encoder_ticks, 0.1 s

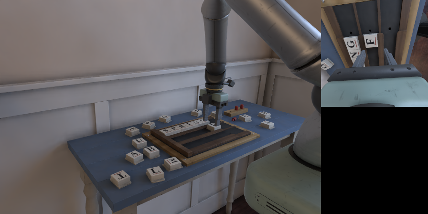R joints -38 43 -54 122 54 43 38, 461 -43 864, 0 0 -100, -100 1 0, 54. Torso joints 522. Base. Camera -154 639 1212, 78 -55 -31, -57 -82 1
1610,2542,1428,3440,2668,2541,2478,54,522,0,0,2048

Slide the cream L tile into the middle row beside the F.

1503,2518,1402,3479,2664,2535,2567,54,522,0,0,2048
